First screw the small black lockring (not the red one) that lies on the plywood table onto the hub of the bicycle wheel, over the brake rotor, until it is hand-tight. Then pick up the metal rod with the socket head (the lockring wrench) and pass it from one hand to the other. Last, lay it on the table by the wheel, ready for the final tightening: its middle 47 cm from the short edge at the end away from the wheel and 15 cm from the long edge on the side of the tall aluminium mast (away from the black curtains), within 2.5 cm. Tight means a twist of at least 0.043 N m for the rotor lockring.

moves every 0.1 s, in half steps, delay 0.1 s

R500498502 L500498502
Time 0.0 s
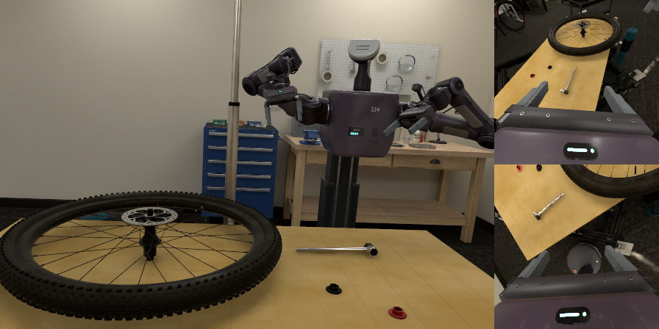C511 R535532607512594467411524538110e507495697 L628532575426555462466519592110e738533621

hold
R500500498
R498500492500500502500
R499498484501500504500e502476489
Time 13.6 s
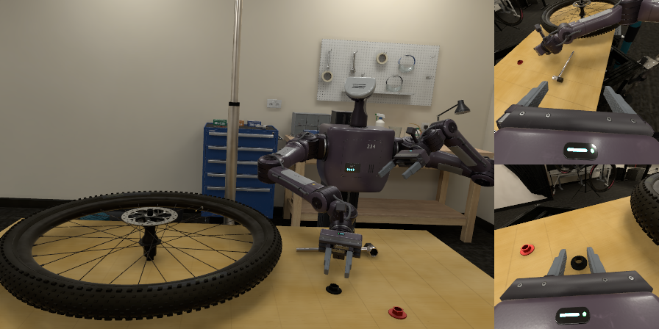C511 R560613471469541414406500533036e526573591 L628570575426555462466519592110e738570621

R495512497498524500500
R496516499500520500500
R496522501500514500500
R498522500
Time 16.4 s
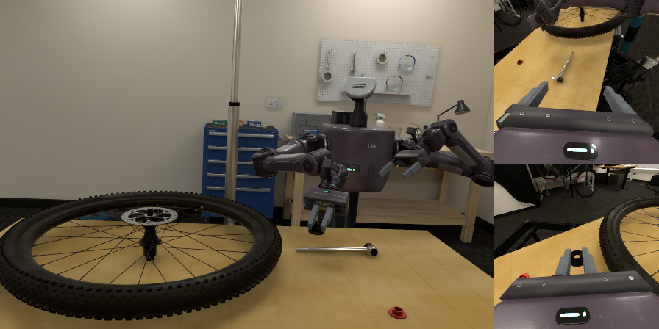C511 R541580475464540415408500539021e515566598 L628569575426555462466519592110e738570621

R399486528500492500500
R399488528500492500500 L498500502500500500496
R401488528500494500500 L487502498
R401488528500494500500 L472504493500500502489
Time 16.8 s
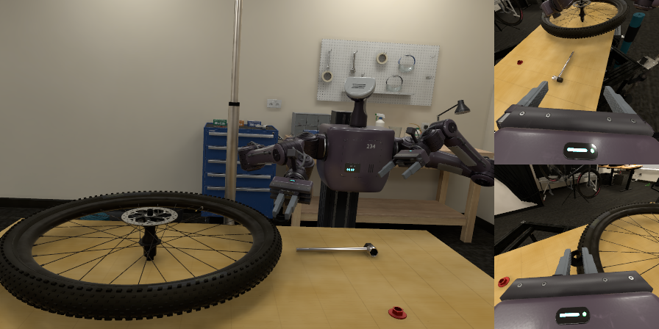C511 R521577480469540414406500534021e505564608 L628570575426555462466519592110e738570621

R401488528500494500500 L457508488501498506500
R401488528500494500500 L446510484501498506490
R402490529500494500500 L435512480501498506500
R402494529500492500500 L424514476502498508490
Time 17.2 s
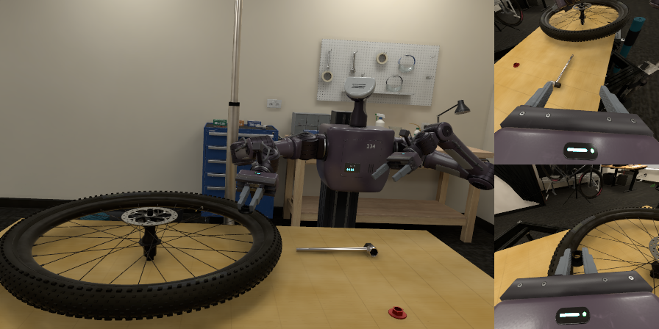C511 R496575486473540412404499529021e496562622 L616572571425553462465516592090e729573609

R401496528498492500500 L418516475502498510500
R401498528498492500500 L418516475502498510490
R402498529500492500500 L418516475502498508500
R404496529500492500500 L418516475502498508489
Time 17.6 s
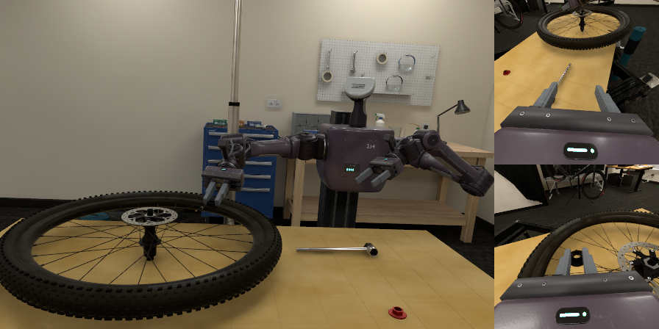C511 R473575492479540411403500523021e493561629 L598576565422549462463512592070e714577599

R406498529500494500500 L417516473502498510500
R410500528500494500500 L417516473504498509490
R419502524500494500500 L417516473504498509500
R431506522500496500500 L417516473502496510490
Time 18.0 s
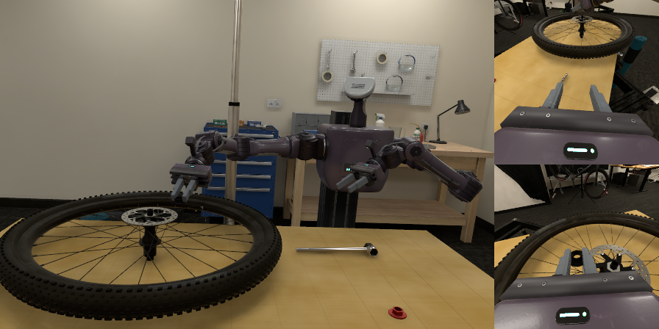C511 R452575498484540410402500518021e493560629 L578580559419546462461507592049e699581593

R444508517500496500500 L417516473502496510500
R456510517 L417516473502498510490
R470508512 L419518473502498510500
R483506509500500502500 L419520473502498508496
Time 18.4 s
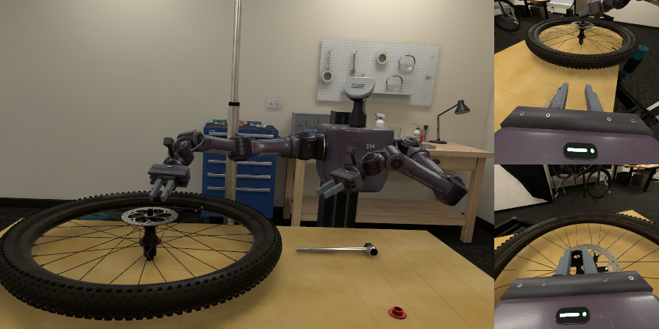C511 R440578501486540409401500515021e495559624 L559584552417541461459503591029e685584591

R495500507 L421524473500498508500
R501498504 L425528472
L433534472501500504500
L442536473
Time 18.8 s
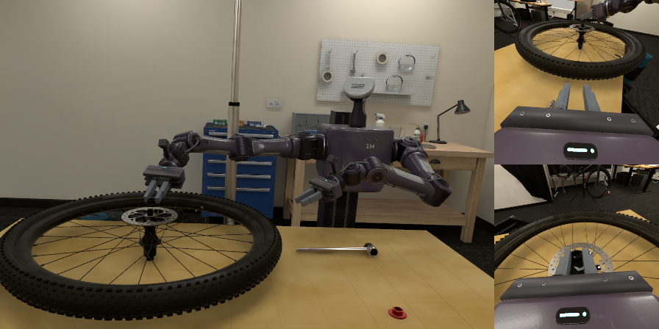C511 R438579501486540410401500515021e495559623 L541591546416538461458501591025e670584591

L453532477
R505496505 L464526483
L475518489
L484512491
